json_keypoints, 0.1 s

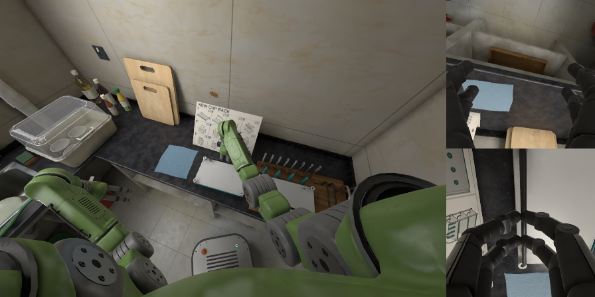R 565 -104 102, 0 0 -100, -90 44 0, 0, tips 18 -7 146, 18 7 146, -18 5 146, -18 -7 146. L 399 436 204, 21 -6 -97, 26 96 0, 118, tips 18 67 147, 18 -67 147, -18 -67 147, -18 67 147. Base. Camera 107 -10 858, 57 -9 -82, -16 -99 0
{"right": {"points": [565.3, -104.1, 222.1, 574.5, -108.7, 102.1, 556.5, -99.9, 102.1], "thumb": [18.4, -6.7, 146.0], "index": [18.4, 6.9, 146.2], "middle": [-18.4, 5.5, 146.0], "ring": [-18.4, -6.6, 146.0]}, "left": {"points": [373.4, 443.4, 320.7, 417.2, 502.7, 203.5, 380.9, 369.4, 203.9], "thumb": [18.4, 67.1, 146.9], "index": [18.4, -67.1, 147.0], "middle": [-18.4, -67.1, 147.0], "ring": [-18.4, 67.1, 147.0]}, "base": [0.0, 0.0, 0.000]}

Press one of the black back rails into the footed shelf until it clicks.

{"right": {"points": [560.7, -149.8, 244.2, 583.8, -161.5, 124.3, 537.4, -139.0, 124.2], "thumb": [18.4, -24.4, 146.1], "index": [18.4, 24.7, 146.6], "middle": [-18.4, 24.9, 146.5], "ring": [-18.4, -24.9, 146.5]}, "left": {"points": [371.7, 443.1, 321.5, 413.7, 494.7, 204.6, 381.7, 377.4, 204.6], "thumb": [18.4, 58.8, 146.9], "index": [18.4, -56.2, 147.0], "middle": [-18.4, -56.2, 147.0], "ring": [-18.4, 56.2, 147.0]}}
